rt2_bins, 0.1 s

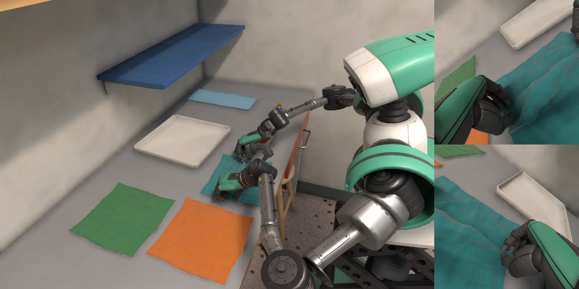R 530 -115 15, 4 11 -99, 100 5 4, 0, tips 16 45 121, 20 58 124, 4 60 124, -12 59 122, -28 61 110. L 515 93 16, 11 -12 -99, -99 8 -12, 12, tips 16 -36 124, 21 -62 125, 4 -63 125, -13 -63 122, -27 -65 109. Base. Camera 217 816 760, 35 -75 -56, -92 -39 -5

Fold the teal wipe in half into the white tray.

0 128 128 128 128 128 128 255 128 124 130 128 130 129 128 128 128 128 128 128 128 128 128 128 128 128 128 128 128 204 128 129 128 128 128 128 128 128 128 128 128 128 128 128 128 128 128 128
